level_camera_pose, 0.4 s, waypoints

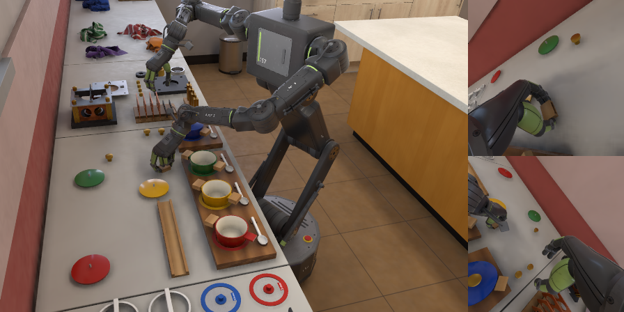R -264 709 1526, 1 100 1, -73 1 -68, 53, tips 15 13 124, 24 81 126, 7 80 125, -9 40 65, -21 39 60. L -223 919 1271, 1 100 0, 78 0 62, 34, tips 15 -22 124, 24 -71 125, 6 -71 125, -10 -40 63, -21 -39 57. Base. Camera 936, 2 56 83, 100 -4 0
R434677631501600501427501432053t500500500i500500500m500500500r500500500l500500500 L444730568501600500578500562034t500500500i500500500m500500500r500500500l500500500 B500500500

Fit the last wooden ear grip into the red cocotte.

L444725568501600500578500562020t501485497i499508498m500508498r500500496l500500497
